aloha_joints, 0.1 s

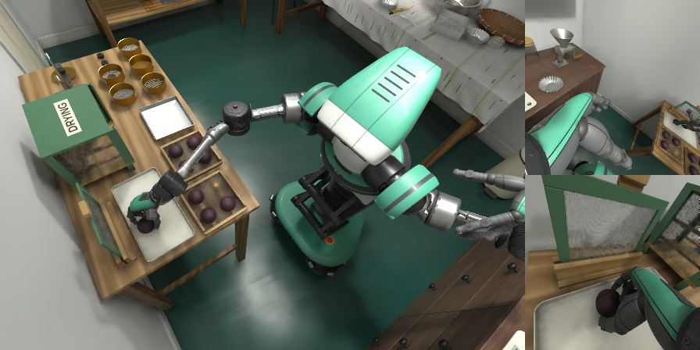R joints 107 27 -78 58 -131 72 -95, 808 -206 18, 23 23 -95, 70 -71 0, 37, tips 15 10 124, 15 81 125, 7 43 74, -10 40 66, -22 39 59. L joints 75 116 31 108 -48 110 -74, 242 286 432, 46 -63 -63, -66 -72 24, 96, tips 15 12 123, 21 -106 124, 4 -106 125, -13 -107 122, -28 -104 102. Torso joints 85. Base. Camera 726 227 891, -34 -38 -86, -82 57 8
[1.315, 2.020, 0.543, 1.893, -0.834, 1.914, -1.294, 1.00, 0.015, 0.012, 0.123, 0.021, -0.106, 0.124, 0.004, -0.106, 0.125, -0.013, -0.107, 0.122, -0.028, -0.104, 0.102, 1.870, 0.468, -1.364, 1.014, -2.289, 1.260, -1.650, 0.38, 0.015, 0.010, 0.124, 0.015, 0.081, 0.125, 0.007, 0.043, 0.074, -0.010, 0.040, 0.066, -0.022, 0.039, 0.059, 0.085, 0.000, 0.000, 0.000]

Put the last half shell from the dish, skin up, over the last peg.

[1.311, 2.022, 0.543, 1.891, -0.834, 1.912, -1.296, 1.00, 0.015, 0.012, 0.123, 0.021, -0.106, 0.124, 0.004, -0.106, 0.125, -0.013, -0.107, 0.122, -0.028, -0.104, 0.102, 1.865, 0.464, -1.368, 1.008, -2.294, 1.256, -1.647, 0.22, 0.014, 0.010, 0.124, 0.015, 0.073, 0.125, 0.007, 0.044, 0.073, -0.010, 0.041, 0.065, -0.021, 0.039, 0.059, 0.085, 0.000, 0.000, -0.001]
